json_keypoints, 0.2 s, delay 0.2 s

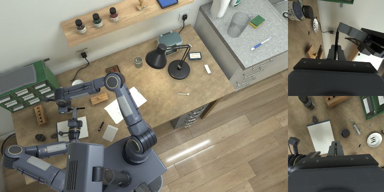R 532 88 165, 14 23 -96, 87 -49 1, 5. L 495 35 153, 87 -49 0, 0 0 100, 9. Base. Camera -122 -101 1416, 32 -20 -92, -57 -82 -2
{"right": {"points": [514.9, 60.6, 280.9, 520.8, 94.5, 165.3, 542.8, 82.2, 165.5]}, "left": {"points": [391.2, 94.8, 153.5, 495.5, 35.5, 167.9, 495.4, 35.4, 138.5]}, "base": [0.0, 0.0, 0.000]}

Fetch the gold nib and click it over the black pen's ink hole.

{"right": {"points": [515.0, 60.7, 282.7, 515.2, 97.8, 166.9, 548.6, 79.0, 167.3]}, "left": {"points": [391.3, 94.8, 153.4, 495.7, 35.7, 163.1, 495.6, 35.6, 143.1]}, "base": [0.1, 0.0, 0.000]}
